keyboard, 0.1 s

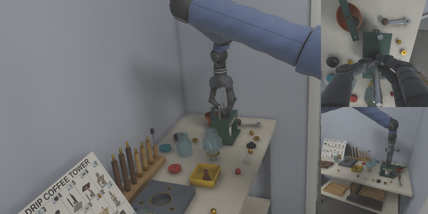R 210 690 1587, 1 100 -1, 90 -1 -43, 3, tips 0 -14 177, 15 13 178, -15 9 177. Base. Camera 1620, -5 37 93, 99 13 0

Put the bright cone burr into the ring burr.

> z4 thumb 0 -1 0 index 0 2 0 middle 0 2 0
